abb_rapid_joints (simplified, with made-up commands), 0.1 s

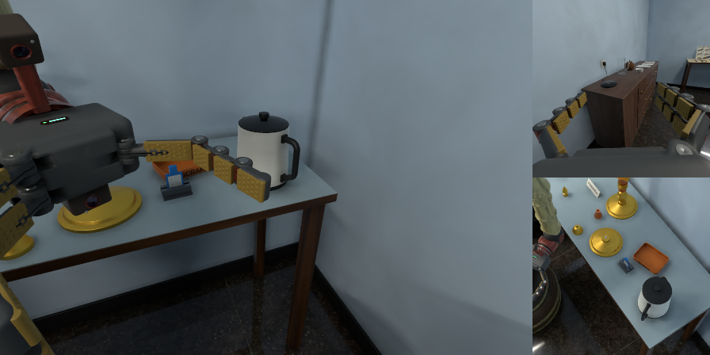R joints 9 25 38 114 -84 86 -2, 336 -325 286, -26 -96 -7, -96 26 -1, 132. Torso joints 279. Camera 250 -403 396, 80 31 -51, 38 -92 4
MoveAbsJ [8.9,25.3,37.6,113.9,-83.5,86.3,-2.4], v10, fine, tool0;
g_MoveTo 132.0;
Set_torso [278.6];

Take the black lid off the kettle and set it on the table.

MoveAbsJ [8.9,25.3,37.6,113.9,-83.5,86.3,-2.3], v10, fine, tool0;
g_MoveTo 92.0;
